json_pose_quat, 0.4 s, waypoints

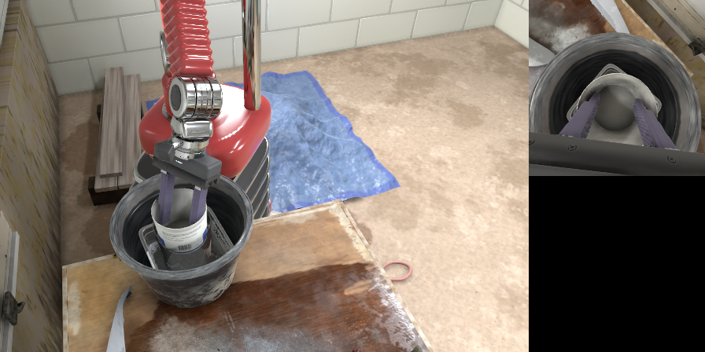R 477 221 187, 34 -7 -94, -18 -98 1, 62. Camera 987 608 917, -67 -26 -69, -37 93 1
{"arm": {"position": [0.477, 0.221, 0.187], "rotation": [0.018, 0.981, -0.087, 0.174], "gripper": 0.062}}

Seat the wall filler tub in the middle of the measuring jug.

{"arm": {"position": [0.477, 0.220, 0.145], "rotation": [0.018, 0.981, -0.086, 0.174], "gripper": 0.065}}
